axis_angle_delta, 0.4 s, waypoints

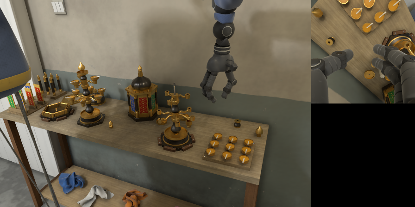R 793 -335 203, 0 3 -100, -89 45 1, 38, tips 0 -31 177, 15 29 178, -15 29 178. Camera -69 -799 643, 65 62 -44, 67 -74 -6

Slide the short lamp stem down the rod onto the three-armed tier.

position: 11.0 -2.9 -8.6; rotation: 0.03 -0.08 -1.00 27.9; gripper: 3.8; thumb: 0.0 0.1 -0.1; index: 0.0 0.0 -0.1; middle: 0.0 0.0 0.0
